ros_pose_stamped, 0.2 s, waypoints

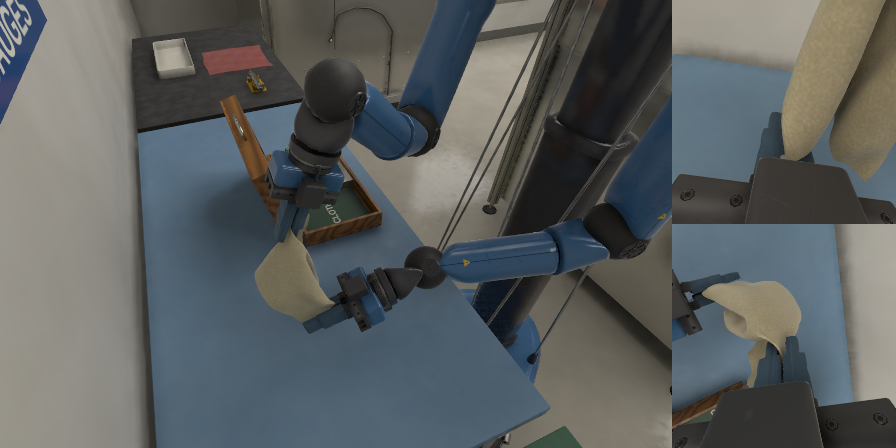R 589 -8 279, 37 -4 -93, 91 -19 37, 6. L 586 50 106, 95 -16 -27, -17 -99 0, 6. Base. Camera 716 393 691, -34 -64 -69, -88 48 -1
right_pose: {position: {x: 0.5888, y: -0.0083, z: 0.2787}, orientation: {x: 0.760, y: 0.623, z: 0.130, w: 0.135}}
right_gripper: {position: 0.0062}
left_pose: {position: {x: 0.5860, y: 0.0498, z: 0.1057}, orientation: {x: 0.796, y: -0.067, z: 0.600, w: 0.049}}
left_gripper: {position: 0.0063}
base: {forward: 0.0000, left: 0.0000, turn_left: 0.000}

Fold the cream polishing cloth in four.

right_pose: {position: {x: 0.5886, y: -0.0083, z: 0.2788}, orientation: {x: 0.760, y: 0.623, z: 0.130, w: 0.135}}
right_gripper: {position: 0.0032}
left_pose: {position: {x: 0.5862, y: 0.0498, z: 0.1053}, orientation: {x: 0.795, y: -0.067, z: 0.601, w: 0.049}}
left_gripper: {position: 0.0033}
base: {forward: 0.0000, left: -0.0001, turn_left: 0.000}
